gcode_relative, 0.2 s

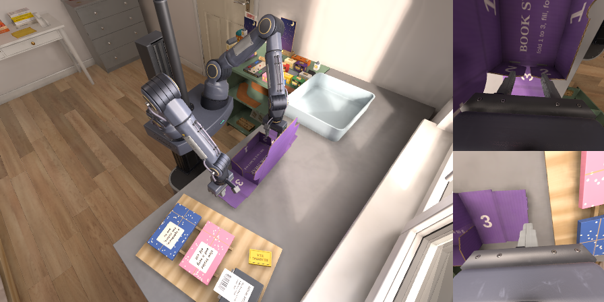R 438 -274 71, 0 0 -100, -5 -100 0, 0. L 455 130 89, 1 0 -100, -100 4 -1, 54. Base. Camera 773 -610 953, -41 47 -78, 79 61 -5

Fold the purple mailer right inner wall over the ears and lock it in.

T1 G91 G1 X-0.4 Y-10.6 Z-31.3 A0.0 B0.0 C0.0 S0.3
T2 G91 G1 X0.1 Y-0.4 Z0.0 A0.0 B0.0 C0.0 S55.3
